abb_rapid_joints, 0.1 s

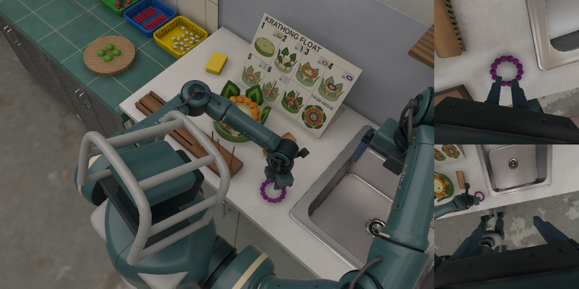R joints -12 146 39 72 -37 115 -159, 371 -305 1456, 0 0 -100, 0 -100 0, 110. L joints 91 0 -105 80 -86 75 -133, 430 -72 983, 0 0 -100, -55 -84 0, 22. Torso joints 492. Base. Camera -86 -271 2109, 38 34 -86, 66 -75 0
T_ROB_R: MoveAbsJ [-11.8,146.3,38.9,72.4,-37.4,114.8,-158.7], vmax, fine, tool0;
T_ROB_R: g_MoveTo 110.0;
T_ROB_L: MoveAbsJ [91.0,0.0,-105.3,80.4,-86.2,75.2,-133.5], vmax, fine, tool0;
T_ROB_L: g_MoveTo 21.6;
Set_torso [492.4];
Set_base [0.0,0.0,0.0];

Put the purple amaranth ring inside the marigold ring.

T_ROB_L: MoveAbsJ [90.6,-0.1,-105.5,80.2,-86.4,74.9,-133.5], vmax, fine, tool0;
Set_base [0.0,0.1,0.0];
